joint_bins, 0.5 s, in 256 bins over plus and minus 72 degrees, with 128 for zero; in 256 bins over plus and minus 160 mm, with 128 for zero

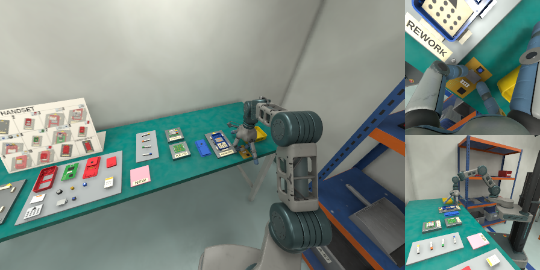R joints 20 -35 33 86 0 62 74, 642 58 19, 0 0 -100, 51 -86 0, 29, tips 0 -24 158, 124 0 138, 0 24 157, -124 0 138. Torso joints 471. Camera 22 178 650, 73 13 -67, 18 -98 0

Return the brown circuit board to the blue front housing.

128 128 128 128 128 128 128 23 128 135 128 128 128 128 128 122 128 128 128 128 128
